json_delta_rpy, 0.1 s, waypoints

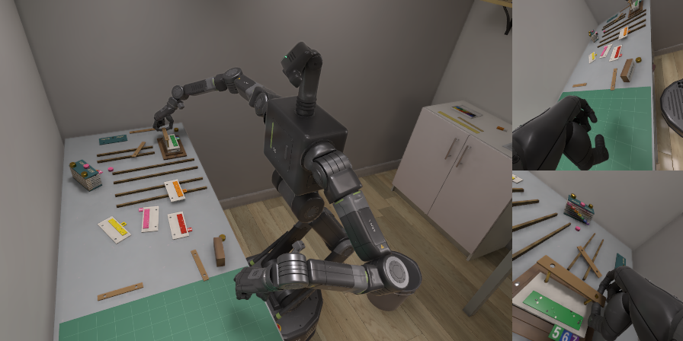R 372 -699 893, 1 5 -100, 100 -4 1, 6, tips 18 32 106, 18 61 108, 7 45 63, -10 43 56, -22 42 51. L 328 379 966, 0 0 -100, -64 77 1, 13, tips 17 -27 106, 17 -67 108, 6 -43 74, -10 -40 66, -21 -39 60. Base. Camera 576 853 1811, -35 -72 -61, -92 39 6

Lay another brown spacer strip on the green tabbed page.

{"right": {"position": {"x": -2.0, "y": -0.1, "z": -2.2}, "rotation": {"roll": -0.1, "pitch": -0.1, "yaw": 0.0}, "grip": 0.00, "thumb": {"thumb_x": 0.3, "thumb_y": 3.2, "thumb_z": -1.2}, "index": {"index_x": 0.7, "index_y": -4.5, "index_z": -2.0}, "ring": {"ring_x": -0.1, "ring_y": 0.2, "ring_z": -0.1}, "little": {"little_x": 0.7, "little_y": -0.9, "little_z": 0.6}}, "left": {"position": {"x": -0.3, "y": 0.2, "z": 0.0}, "rotation": {"roll": 0.0, "pitch": -0.1, "yaw": 0.2}, "grip": 0.14, "thumb": {"thumb_x": -0.4, "thumb_y": 0.7, "thumb_z": 0.6}, "index": {"index_x": 0.0, "index_y": 0.4, "index_z": 0.8}, "middle": {"middle_x": 0.0, "middle_y": -0.2, "middle_z": -0.3}, "ring": {"ring_x": -0.1, "ring_y": -1.0, "ring_z": -1.2}, "little": {"little_x": 0.0, "little_y": -0.3, "little_z": -0.5}}}
